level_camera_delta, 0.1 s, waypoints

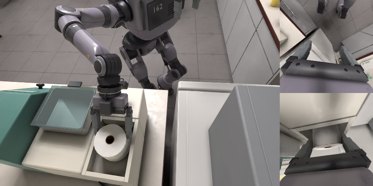R -142 478 187, -7 78 -63, 99 -2 -14, 93. L 152 391 677, 0 100 0, 81 0 59, 94. Camera 648, -10 82 56, 99 12 0

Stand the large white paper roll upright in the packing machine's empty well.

R501501503500500500491 L500499500
